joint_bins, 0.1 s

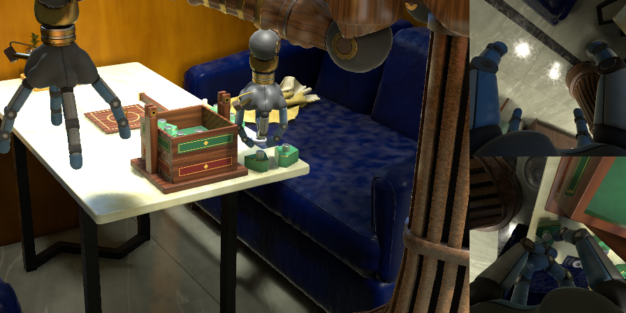R joints 37 100 -119 131 75 -65 150, 488 -137 84, 5 -7 -100, 58 -81 8, 0, tips 0 13 157, 25 0 179, 0 -25 113, -25 0 179. L joints -6 100 81 106 -102 -96 39, 489 644 358, 0 0 -100, 77 -64 0, 195, tips 0 110 179, 110 0 179, 0 -110 179, -110 0 179. Torso joints 236. Base. Camera -433 1657 895, 45 -80 -39, -87 -49 2

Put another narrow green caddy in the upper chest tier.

126 125 125 127 123 127 130 0 128 128 129 128 128 128 128 128 128 128 128 128 128 128 128 128 128 128 128 255 128 128 128 128 128 128 128 128 128 128 128 128 128 128 128 128
